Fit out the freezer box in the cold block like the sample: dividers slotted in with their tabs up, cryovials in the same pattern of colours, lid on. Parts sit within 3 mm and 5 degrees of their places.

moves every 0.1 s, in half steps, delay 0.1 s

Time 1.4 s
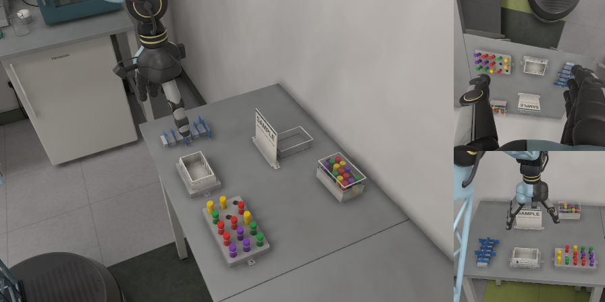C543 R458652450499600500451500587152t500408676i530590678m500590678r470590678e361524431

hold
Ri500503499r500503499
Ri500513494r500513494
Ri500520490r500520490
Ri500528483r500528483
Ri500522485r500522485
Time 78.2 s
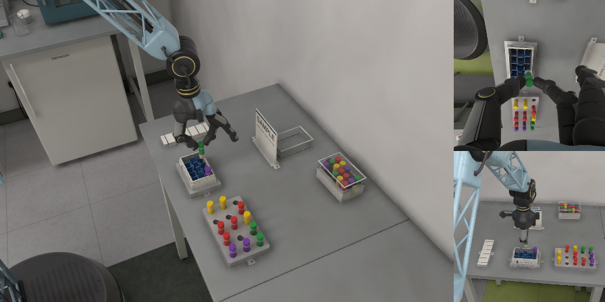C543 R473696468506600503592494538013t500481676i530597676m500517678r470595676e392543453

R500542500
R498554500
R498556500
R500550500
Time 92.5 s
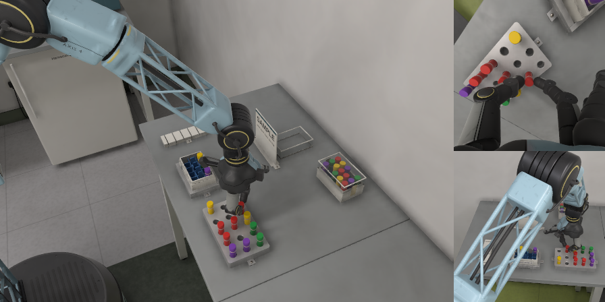C543 R501715426502600505539495592016t500479676i530624657m500518679r470625657e415569415

Rt500503499i500499501m500494498r500499501
Rt500506497i500493506m500489495r500494505
Rt500508497m500487495r500493506
R498498502i500492506r500492506
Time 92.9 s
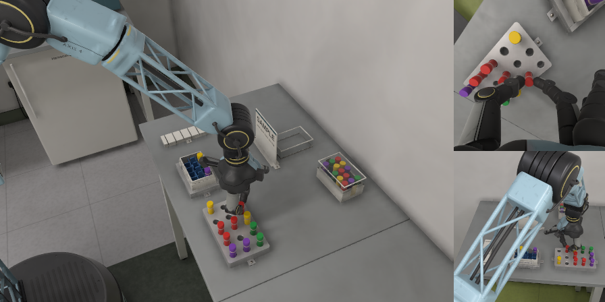C543 R501715426502600505539495592013t500480676i530621660m500517678r470622659e415569415

R500486502i500492506r500492506
R500470500i500492506r500492506
R500444498i500492505r500492505
R496426503i500492505r500492505
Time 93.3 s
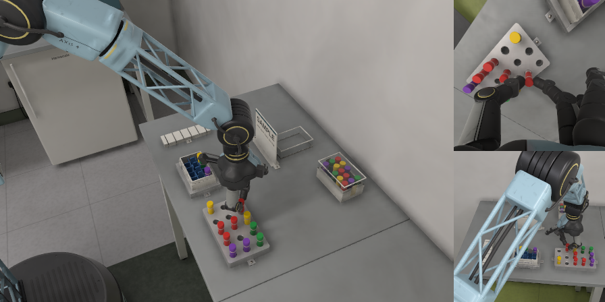C543 R500711426502600505539495592013t500480676i530611667m500516678r470612667e414567415

R490416517500506500500i500492505r500492505
R479420537500516500500i500492505r500492505
R464446561500526500500i500493504r500492504
R452476577500532500500r500492504
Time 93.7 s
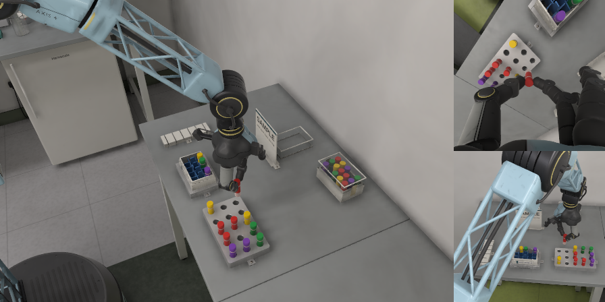C543 R497695431503600505546494589013t500480676i530602673m500516678r470602673e406557418

R447496588500536502500
R447500588500538502500
R447500588500536502500i500498501r500498501
R447500586500536500500
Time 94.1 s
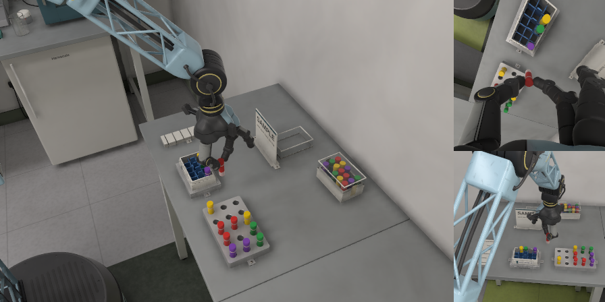C543 R485694451504600504570495572013t500480676i530598675m500516678r470596676e398548434

R449500587500536500500
R447500588500536502500
R449500585500536502500
R452502579500534500500
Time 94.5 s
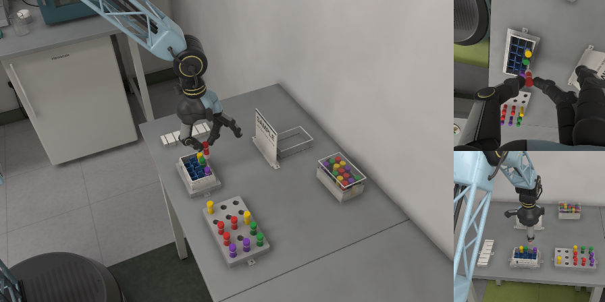C543 R476694467504600503584495553013t500480676i530597676m500516678r470595676e394544445

R463510559500526500500
R477514537500516500500
R490512515
R497504504
